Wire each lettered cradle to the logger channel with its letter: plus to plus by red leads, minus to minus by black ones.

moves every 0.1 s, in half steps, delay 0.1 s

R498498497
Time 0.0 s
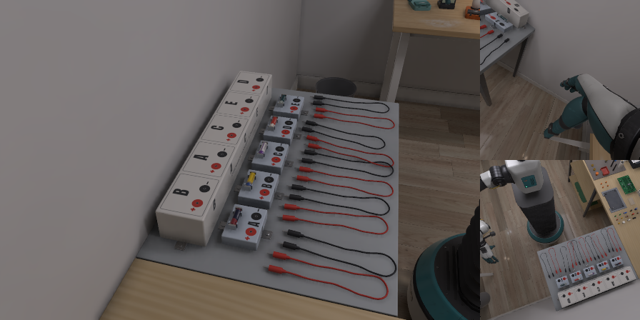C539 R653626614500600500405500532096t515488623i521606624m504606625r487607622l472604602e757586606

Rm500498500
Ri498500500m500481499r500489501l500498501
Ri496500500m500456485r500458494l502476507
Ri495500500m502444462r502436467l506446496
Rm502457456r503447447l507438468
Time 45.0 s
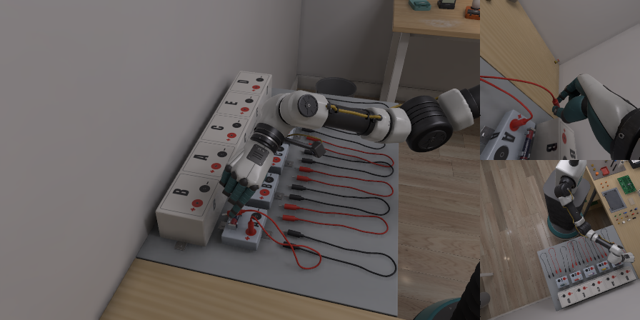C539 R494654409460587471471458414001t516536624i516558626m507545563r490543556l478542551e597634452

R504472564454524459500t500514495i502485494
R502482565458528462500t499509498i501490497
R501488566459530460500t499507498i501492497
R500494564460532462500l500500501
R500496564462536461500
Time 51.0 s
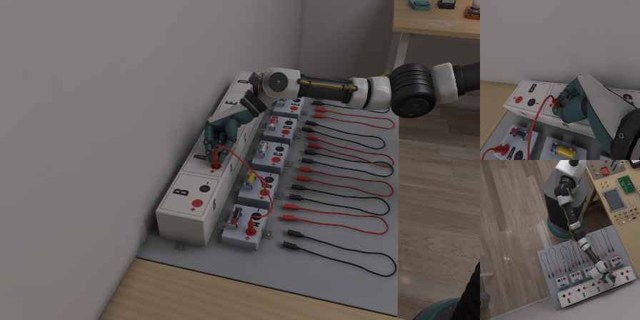C539 R483661454483567428404506528002t516534624i516559626m507545563r490543556l478542551e594625466

R503492498t500493500i499508499m500500502r500499502l500499501
R503482498t499492500m500497504r500500504l501498505
R505470496t499496500i500504500m500500505r500499504l501499504
R506460495m500498505r500498507l501498504
R508468497m499500507l500499504
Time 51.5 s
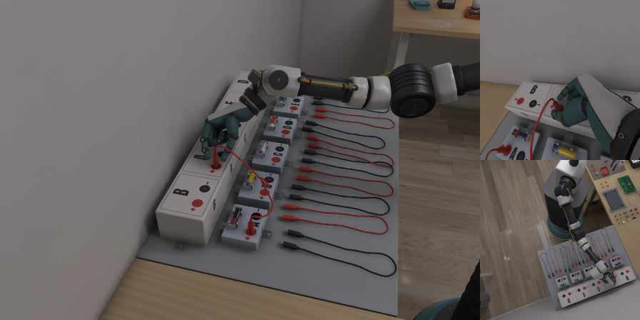C539 R482656454483567428404506528012t515527624i515566626m507543568r490541562l479539555e595626467

Rl500499504
Rm500501504r500500502
R503496498l501500502
Rm500501501r500500501
hold
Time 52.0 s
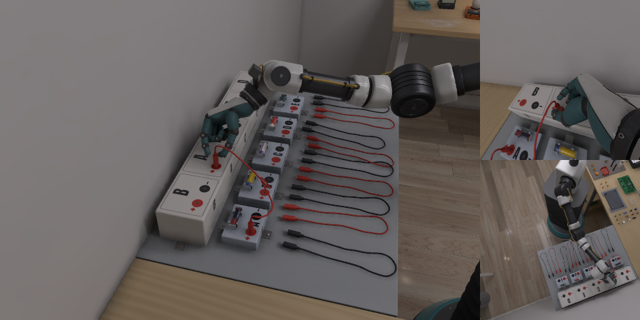C539 R482656454483567428404506528012t515528624i515566626m506544574r490540566l479539559e595626467

Rt500504500i500494500
R505494496m500500501
Rt499504500i500493499
Rt500504500i501493499
Rt500504500i501494500
Rt500504500
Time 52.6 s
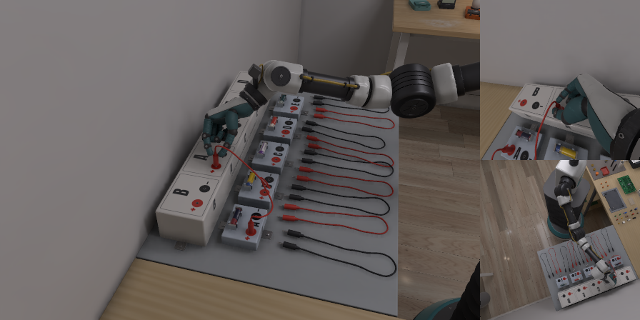C539 R482656453483567428404506528003t515533624i516557625m506544574r490540566l479539559e595626467

Rt500504500i500496500
Rt500504500i500500499
R504498499t500501500i500498499
R504502499t501510497i502488496m500500498r500500499l500500499
R504508499500504500500t502519492i504479491m500500497r500500497l500500497
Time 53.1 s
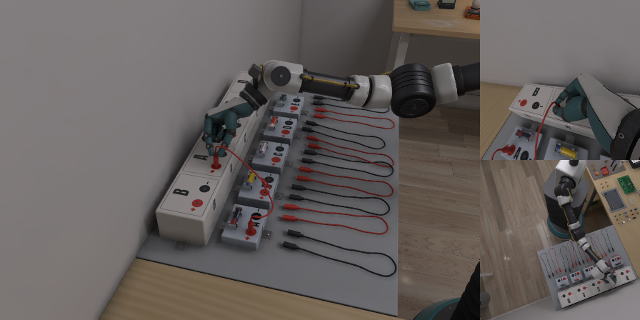C539 R482656453483567428404506528000t515536625i516555625m506544574r490540566l479539559e595625467

R507514500500510500500t503527487i506472486m500500497l501500497
R509520499502518499500t503530486i506471484m500500497r500500497
R510524497502524499500m500500497r500500497l501501497
R508526497500512497500m500500497
R504526499502488496500m500500497r500500497
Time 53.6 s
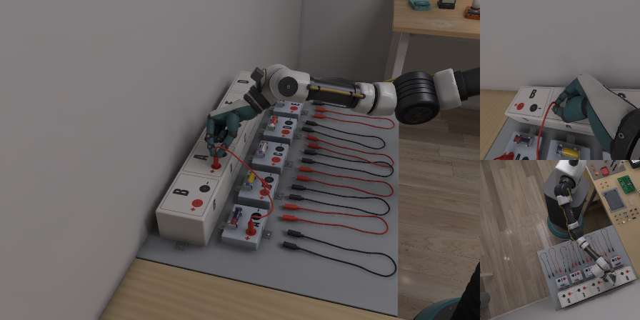C539 R483657454472567431409504540000t516537624i517552625m506544570r490540562l479539555e599633468

R501526502502472496500m500500497r500501497l500500498
hold
R508518497500490497500i505471485m500500497r500501497l500501498
hold
hold
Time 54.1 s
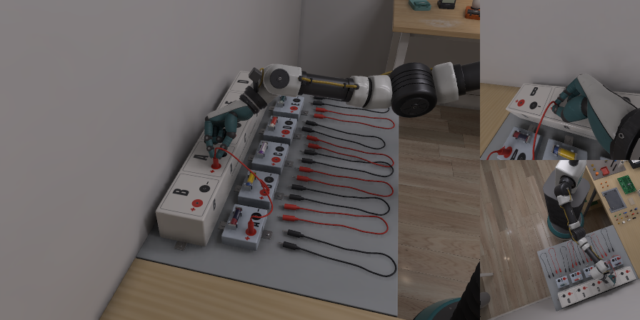C539 R482658454482566428404504528000t517537624i517552625m506544565r490541558l479540552e594624467

R506506495502500496500t502530486i506470484m500501498r500501499l500501499
R504496499t501525489i504476487m500501500r500501500l500501500
R506492505t500509496i501493496m500499505r500499504l500500503
R510490517t499494500i499511500m500500506r500498508l501497505
R513482532t500489501i498516500m500498508l501498506
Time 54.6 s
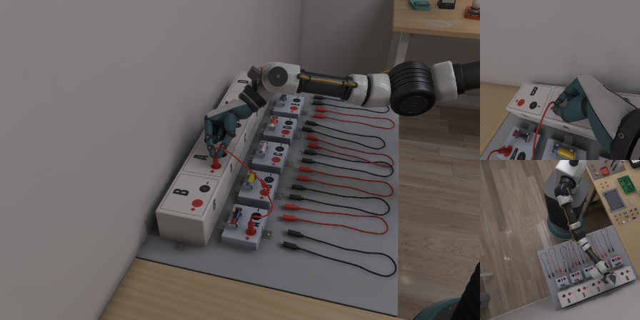C539 R482657456483567428404506528000t516540622i517550624m506544568r490540560l479540554e594624468

R515472546t500486502m500500503l500499504
R519458553m500500502r500500502l500500503
R519450550t500497500m500500502r500500502
R514460529m500500502
Rm500500502l500500501
